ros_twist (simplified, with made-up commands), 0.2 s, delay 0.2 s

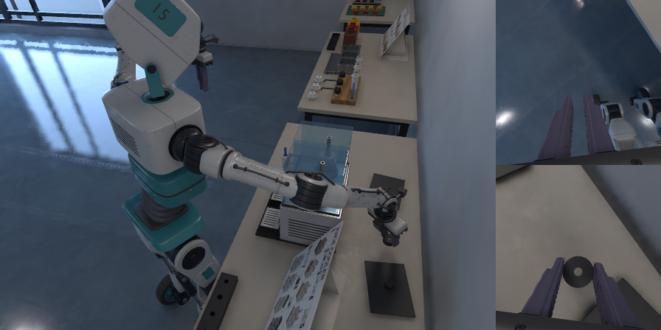R 529 -619 785, 34 -7 -94, -21 -98 0, 41. L 420 299 1100, 0 0 -100, 0 -100 0, 16. Base. Camera -328 -938 1809, 47 61 -63, 76 -65 -6

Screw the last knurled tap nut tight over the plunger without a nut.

right_twist: {linear: {x: 0.002, y: 0.001, z: 0.232}, angular: {x: 0.00, y: 0.00, z: 0.00}}
right_gripper: {position: 0.031}
left_twist: {linear: {x: 0.000, y: 0.000, z: 0.000}, angular: {x: 0.00, y: 0.00, z: 0.00}}
left_gripper: {position: 0.016}
cmd_vel: {linear: {x: 0.000, y: 0.000}, angular: {z: 0.00}}
